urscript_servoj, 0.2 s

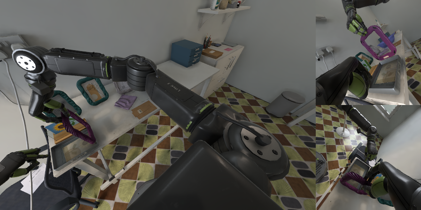R joints 94 0 -80 58 100 -79 -32, 523 91 231, 2 -23 -97, 3 97 -22, 12, tips 15 32 124, 24 58 125, 6 58 125, -10 43 56, -22 41 51. L joints 21 47 -18 82 119 -55 -76, 521 250 74, 31 -53 -79, -41 67 -62, 0, tips 21 -44 80, 17 -47 124, 6 -44 74, -10 -41 66, -22 -38 60. Torso joints 399. Base. Camera 85 -47 577, 53 -43 -73, -63 -78 0
servoj([1.6468, 0.0081, -1.4037, 1.0073, 1.7384, -1.3773, -0.5513]) # right
rq_move(224) # right
set_thumb([0.015, 0.032, 0.124]) # right
set_index([0.024, 0.058, 0.125]) # right
set_middle([0.006, 0.058, 0.125]) # right
set_ring([-0.010, 0.043, 0.056]) # right
set_little([-0.022, 0.041, 0.051]) # right
servoj([0.3578, 0.8189, -0.3091, 1.4377, 2.0827, -0.9607, -1.3290]) # left
rq_move(255) # left
set_thumb([0.021, -0.044, 0.080]) # left
set_index([0.017, -0.047, 0.124]) # left
set_middle([0.006, -0.044, 0.074]) # left
set_ring([-0.010, -0.041, 0.066]) # left
set_little([-0.022, -0.038, 0.060]) # left
set_torso([0.399])
set_base([0.000, 0.000, 0.0000])

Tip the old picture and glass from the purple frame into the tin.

servoj([1.6409, 0.0238, -1.3910, 1.0046, 1.7497, -1.3872, -0.5803]) # right
rq_move(253) # right
set_thumb([0.019, 0.061, 0.112]) # right
set_index([0.021, 0.044, 0.120]) # right
set_middle([0.006, 0.047, 0.120]) # right
set_ring([-0.011, 0.044, 0.055]) # right
rq_move(254) # left
set_thumb([0.022, -0.045, 0.081]) # left
set_index([0.017, -0.048, 0.124]) # left
set_base([0.000, 0.000, 0.0001])
